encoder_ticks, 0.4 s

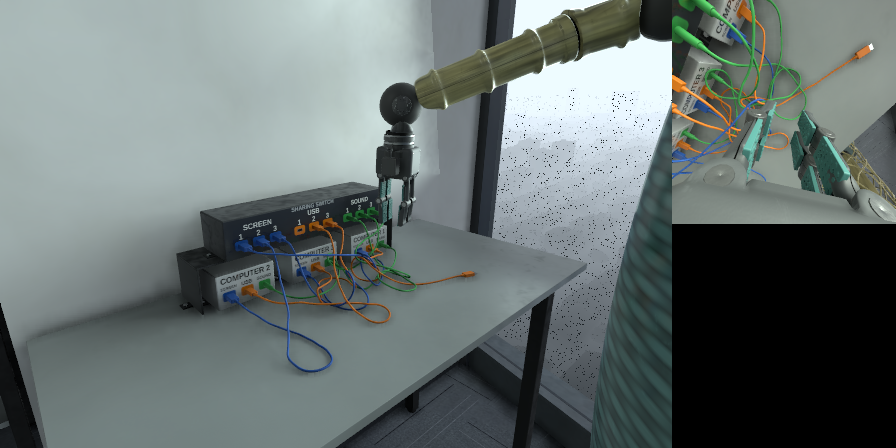R joints 123 42 50 105 -70 -68 114, 739 -211 180, 2 2 -100, -89 -45 -3, 32. Torso joints 620. Camera 79 353 430, 81 -50 -30, -53 -85 -2
3448,2522,2620,3246,1252,1278,3350,32,620

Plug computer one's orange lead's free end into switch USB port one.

3475,2618,2539,3282,1207,1299,3553,32,620
